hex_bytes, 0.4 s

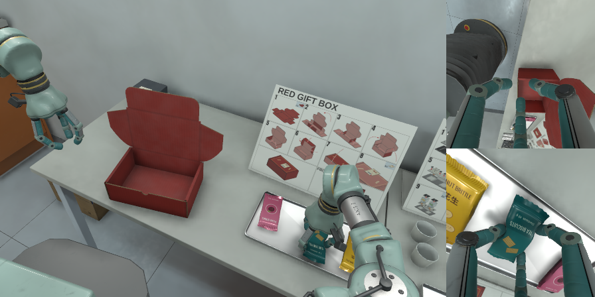R 294 727 443, -1 100 0, -93 0 37, 58, tips 0 -37 147, 31 19 147, -32 20 147. L -377 530 593, 20 98 -5, -31 12 95, 34, tips 0 25 147, 22 -12 147, -22 -13 147. Base. Camera 746, 4 67 74, 100 -6 0

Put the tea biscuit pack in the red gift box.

7FF8136E7800800800B1080080080080A812806800800800800800800800800800C1F800800800800800800800800800800800800
